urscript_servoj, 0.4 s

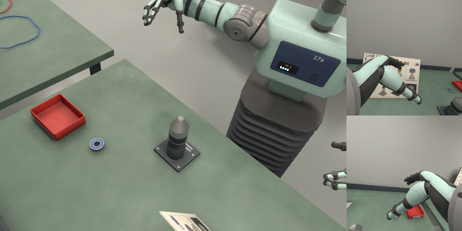R joints -5 89 66 135 104 -105 124, 385 -378 388, 64 25 -72, 65 -67 35, 81, tips 13 -10 103, 18 89 104, 3 90 105. L joints 70 52 -18 102 100 -76 90, 562 95 349, 0 -84 -55, -100 5 -8, 81, tips 13 10 103, 18 -89 104, 3 -89 105. Torso joints 224. Base. Camera 993 -79 806, -61 -25 -75, -46 88 8
servoj([-0.0813, 1.5564, 1.1452, 2.3622, 1.8231, -1.8347, 2.1592]) # right
rq_move(0) # right
set_thumb([0.013, -0.010, 0.103]) # right
set_index([0.018, 0.089, 0.104]) # right
set_middle([0.003, 0.090, 0.105]) # right
servoj([1.2170, 0.9141, -0.3158, 1.7734, 1.7540, -1.3325, 1.5735]) # left
rq_move(0) # left
set_thumb([0.013, 0.010, 0.103]) # left
set_index([0.018, -0.089, 0.104]) # left
set_middle([0.003, -0.089, 0.105]) # left
set_torso([0.224])
set_base([0.000, 0.000, 0.0000])

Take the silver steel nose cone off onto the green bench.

servoj([0.1709, 1.5901, 0.7807, 2.3554, 1.8146, -1.6857, 1.8011]) # right
servoj([1.2234, 0.9174, -0.3149, 1.7740, 1.7584, -1.3363, 1.5782]) # left
set_torso([0.222])
